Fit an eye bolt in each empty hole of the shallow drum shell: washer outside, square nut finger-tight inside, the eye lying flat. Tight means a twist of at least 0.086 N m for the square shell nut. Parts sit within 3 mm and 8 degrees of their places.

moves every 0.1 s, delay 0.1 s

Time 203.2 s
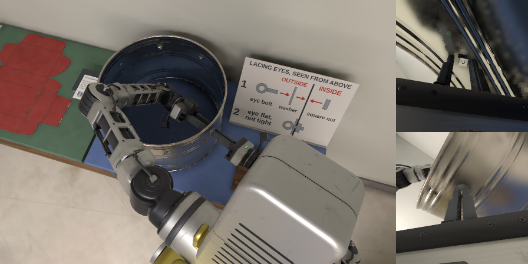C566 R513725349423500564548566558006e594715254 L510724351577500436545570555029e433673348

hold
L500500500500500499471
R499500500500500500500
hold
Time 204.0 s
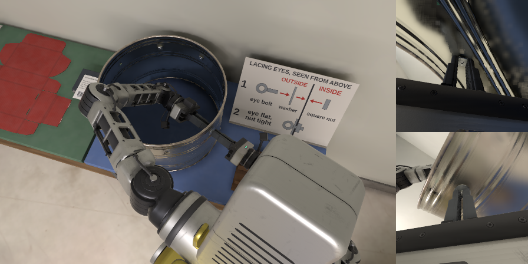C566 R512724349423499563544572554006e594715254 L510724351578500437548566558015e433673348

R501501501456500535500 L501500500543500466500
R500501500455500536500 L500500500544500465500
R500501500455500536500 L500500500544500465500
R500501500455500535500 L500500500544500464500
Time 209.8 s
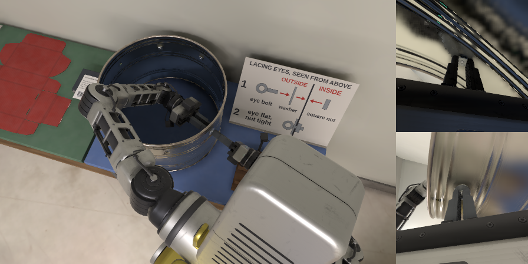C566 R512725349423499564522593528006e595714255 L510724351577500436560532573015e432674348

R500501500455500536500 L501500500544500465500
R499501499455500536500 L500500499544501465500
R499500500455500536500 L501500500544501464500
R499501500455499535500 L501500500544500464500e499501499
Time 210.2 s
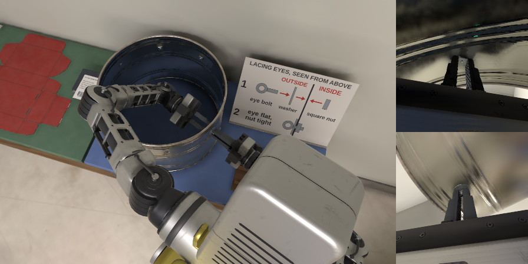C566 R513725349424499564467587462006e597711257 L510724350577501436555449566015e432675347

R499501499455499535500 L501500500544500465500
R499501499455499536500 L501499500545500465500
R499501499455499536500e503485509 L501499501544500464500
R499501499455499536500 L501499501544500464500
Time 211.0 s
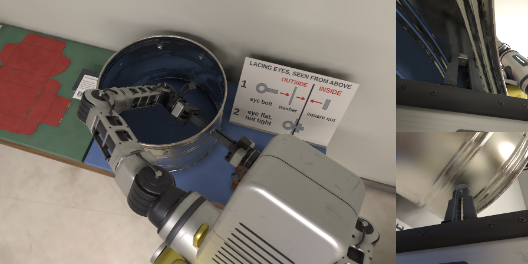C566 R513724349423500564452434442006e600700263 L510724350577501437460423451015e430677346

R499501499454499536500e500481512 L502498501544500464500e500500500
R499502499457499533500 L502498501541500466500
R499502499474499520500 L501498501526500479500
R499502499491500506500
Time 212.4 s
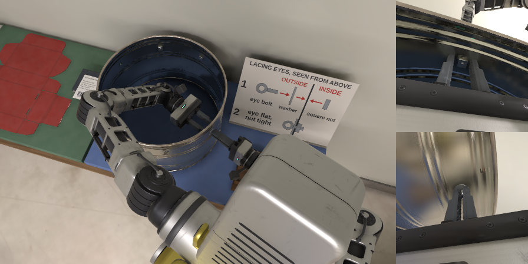C566 R512725349423500564499400500006e601693267 L511724350578501437437495422029e430678345

R500500500536500471500 L500500500465500528500
R500500500544500465500e500514492 L500500499457500534500
R500501500545500464500 L500500499456500536500
R500501500545500464500 L501499500456500536500
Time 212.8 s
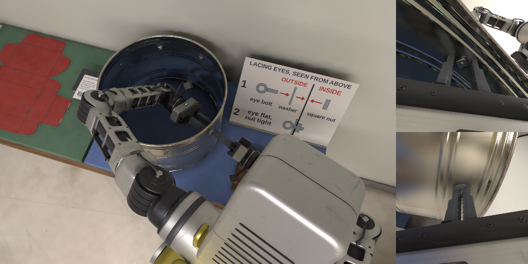C566 R512725349423500564465417457006e600697265 L510724350578500437449442437029e430677346

R500501500545501463500 L500500500456499535500e503496503
R500501500545501463500 L500500500456499535500
R500501500545500464500 L500500500456500535500
R500501500544500464500 L500500500456500536500
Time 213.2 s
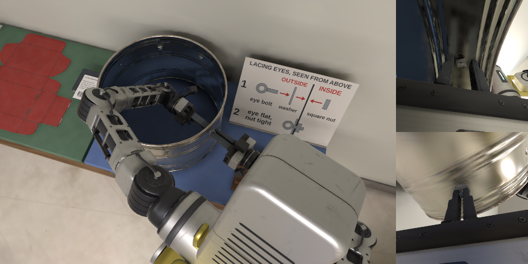C566 R512725349423500564436491424006e599703261 L511724350577501437495400493029e431676346

R500501500544500464500 L500500500456500536500
R500500500545500463500 L500500500456499535500
R500500500545500463500 L500500500456499535500e503496503
R500500500545500464500 L500500500456500536500
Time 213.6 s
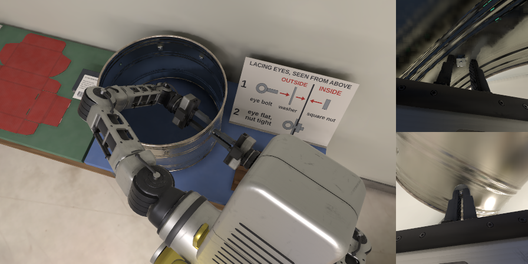C566 R512725349423500564455571446006e598708258 L511724350577501437545428554029e431675347

R500500500545500464500e497508496 L501499500455500535500
R500500500545500464500 L501501500455499535500
R500500500545500464500 L501501500456500535500
R500500500545500464500 L500499500456500535500e503495503
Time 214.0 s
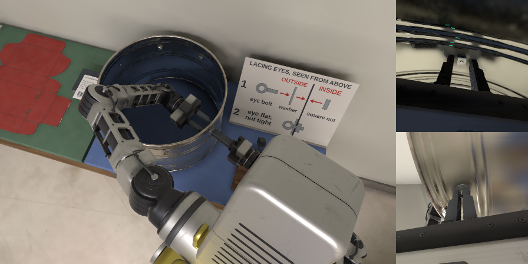C566 R512725349423500564507599508006e596712256 L511724350578500437563507577029e432674348

R500500500541500467500 L500501499459500534500
R500500500525500480500 L501499500474500521500
R500500500509500493500
L500500500
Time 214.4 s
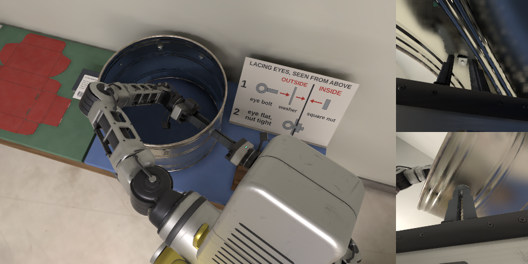C566 R512725349423500564547568557006e594715254 L511724350577500437545570555029e433673349

hold
L500500500500500500471
hold
hold
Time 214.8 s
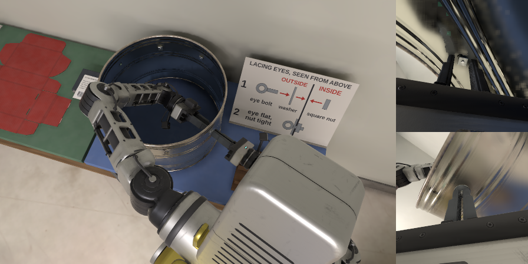C566 R512725349423500564547566558006e594715254 L511724350577500437544571555015e433673349

hold
R500500500497500502500 L500500499502500498500
R500500500481500515500 L500500499513500490500
R500500500464500529500 L500500500524501481500
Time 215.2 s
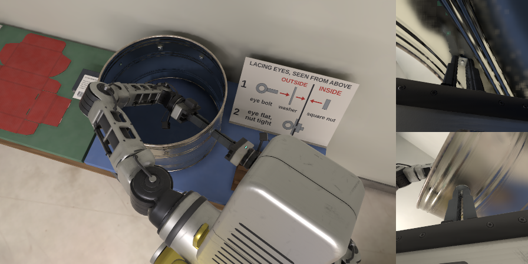C566 R512725349423500563546568557006e594715254 L511724350578500437545570556015e433673349

R500500501456500535500 L500500500529501477500
R500500501455500536500 L500500500530500476500
R500500500455500536500 L500500499530500476500
R500500499455500536500 L500501499529500477500
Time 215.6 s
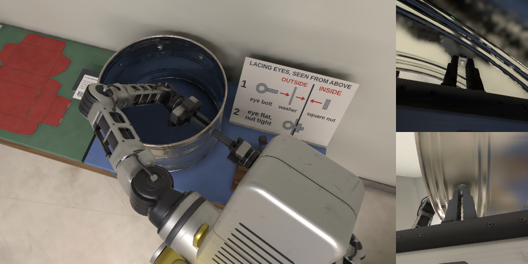C566 R513725349423500564502600503006e596712256 L511724350577500437561525575015e432674348

R500501500455499536500 L500501500529501477500e502501501
R499501500455499536500 L500501500530501477500
R499501499455499536500 L500501500530500476500
R499501499455499536500 L500500500530500476500
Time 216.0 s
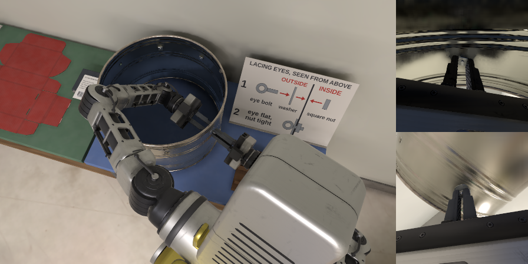C566 R513725349423500564452566443006e598708258 L511724350577500436561468573015e432674348

R499501499455499536500e505486509 L500500500530500477500
R499501499455499536500 L501500501530500476500
R499501498455499535500 L501500501530500476500
R499501498455499535500 L501500501531500476500e500499500
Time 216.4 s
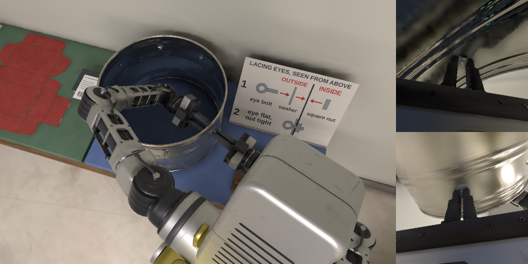C566 R513725349423499564437484424006e600703262 L511724350577500436540422548015e431676347

R499501498455499536500 L501499501531500476500
R499500498454499536500 L501499501530500476500
R498500498454499536500 L501499501530500476500
R498500498458499534500e499484510 L501498501531500475500
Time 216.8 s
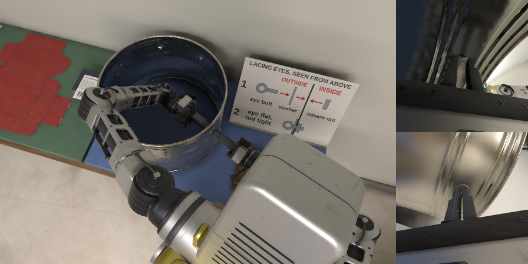C566 R513725349423500564468413462006e601696265 L511725350577501436506400506015e431676346

R499500499474499521500 L501498501535500472500
L501498501539500469500
L501498501540500467500
R499501499500500499500 L501498501540500467500e500500500
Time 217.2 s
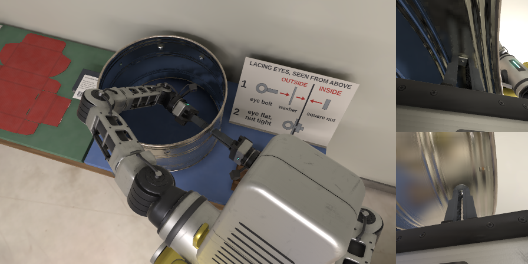C566 R513724349423500564500400500006e600692268 L511725350577502437466416457015e430677346

L501498501540500467500
L501498500541500467500
L501498500541500467500
L501498500540501467500
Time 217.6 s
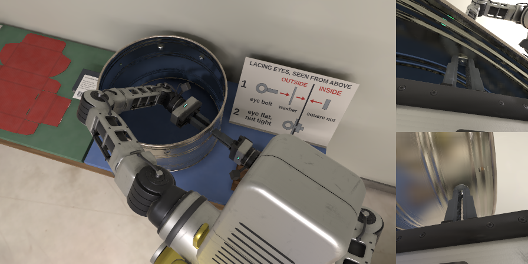C566 R513724349423500564500400500006e600692268 L511725350578501437439479424016e430677345

L501498500536501470500
L501499499531501475500
L501499499524500480500
L501500499517500486500
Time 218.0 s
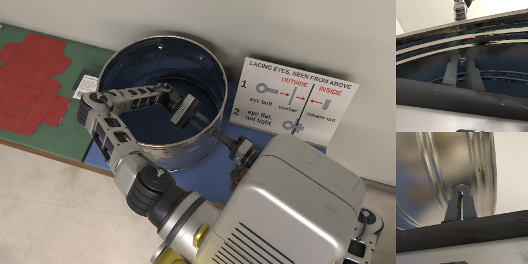C566 R513724349423500564500400500006e601692268 L511724350578501437443545431016e429679345

L501500500510500492500
hold
hold
L501500500501500499525
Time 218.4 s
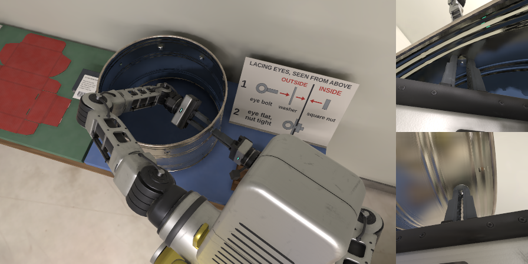C566 R513724349423500564500400500006e600692268 L511724350578501437450562439018e429679344

hold
hold
R498502499
hold
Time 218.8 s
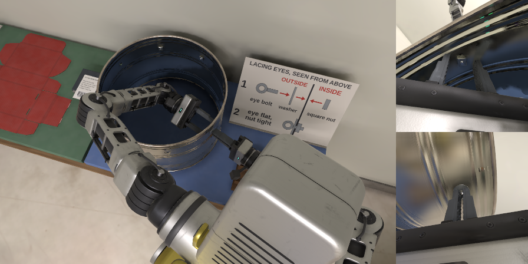C566 R513724349423500564500400500006e601692268 L511724350578501437451563440043e429679344

hold
R500500500
hold
R500500500500500500500
hold
R500500500500500500524 L500500500
L497500502
L493499505499500502500
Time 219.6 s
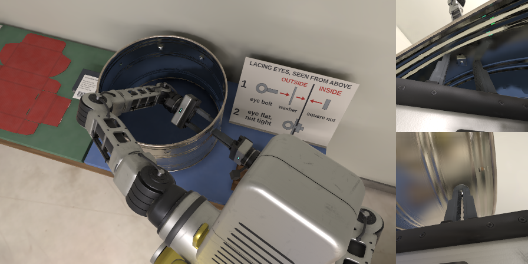C566 R513724349423500564500400500020e601692268 L511724351578500437451563440043e429679344

L488495509496499506500
L486488511493499513500
R499501498 L488478510488498523500
R499502498506500496500 L492470507484495531500
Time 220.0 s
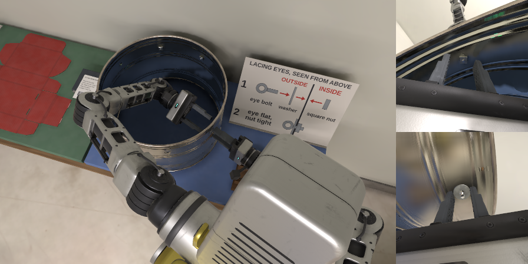C566 R513724349423500564500400500030e601692268 L506721354578505438446555436043e427676343

R500501499519500485500 L494465505482493536500
R500500500530500476500 L494463504480490538500
R500500500534500472500 L491465504480487539500
R500500500535500471500 L486469503480484539500
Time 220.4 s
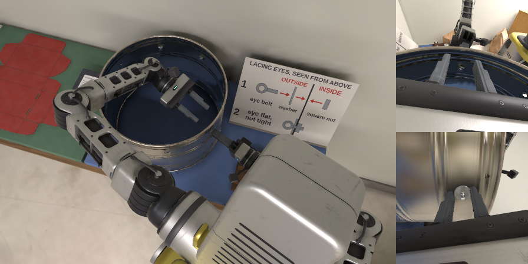C566 R512725348423500564479405475030e601695266 L503707357575530441437504422043e419665337

R500500500535500471500 L477478502481480539500
R500500500535500471500 L467489501482477538500
R500500499535500472500e499509494 L459497500483475536500
R500500500535500472500 L454502499485473535500
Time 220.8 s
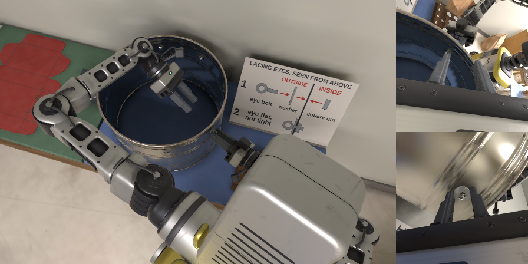C566 R512725348423501564445448434030e600700263 L493697358565557450475453415043e412658330

R500500500536500471500 L452503499487471534500e486483472
R500500500536500471500 L452503499488468532500
R500500500535500472500 L452503499490466530500
R500500500535500472500 L452502499492465529500
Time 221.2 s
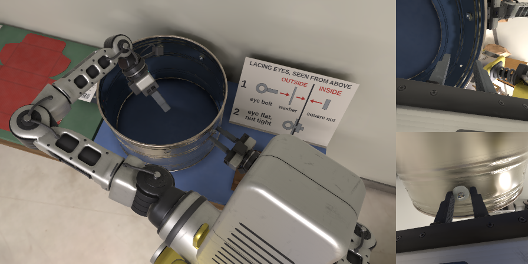C566 R512725348423500564438524425030e599705260 L470698358547580464548442434043e405647315

R500500500535500471500 L452501500495463528500
R500500500535501472500 L452502500497462527500
R500500500535500472500 L451501499499460524500
R501500500535500471500 L452501499502459522500
